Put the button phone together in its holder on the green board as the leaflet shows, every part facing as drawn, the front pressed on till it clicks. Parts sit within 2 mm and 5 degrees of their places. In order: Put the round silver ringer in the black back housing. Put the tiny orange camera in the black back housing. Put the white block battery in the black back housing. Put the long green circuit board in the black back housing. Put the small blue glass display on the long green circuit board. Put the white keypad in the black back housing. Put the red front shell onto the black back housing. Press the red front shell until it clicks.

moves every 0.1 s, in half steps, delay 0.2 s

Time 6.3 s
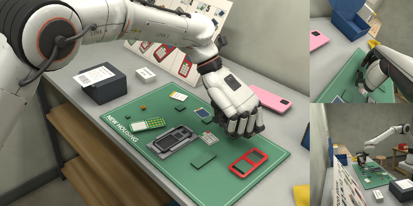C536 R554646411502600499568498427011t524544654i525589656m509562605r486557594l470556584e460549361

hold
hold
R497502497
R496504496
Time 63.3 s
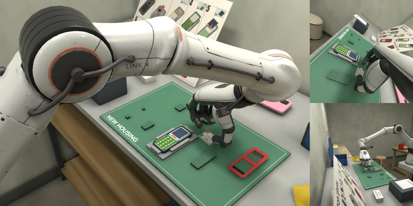C536 R536646410498600502446497584028t523532655i524601656m509562604r486556590l470554582e472547341

hold
Rm500500501r499501502l500501502
R499502499
R499508501
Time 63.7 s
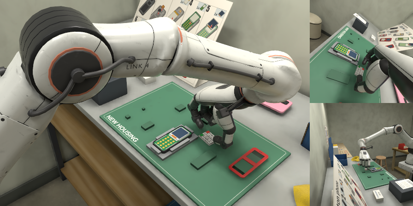C536 R536646410498600501447498585028t523532655i524601656m509561605r486556593l470555584e472546340

R499512501
R500512500
R499510499
R499506499501500499500
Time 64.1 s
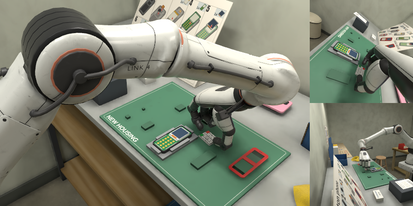C536 R536649410499600501447498585028t523532655i524601656m509561606r486557594l469555585e473547341

R499502499
hold
hold
Rt501507500i500495501
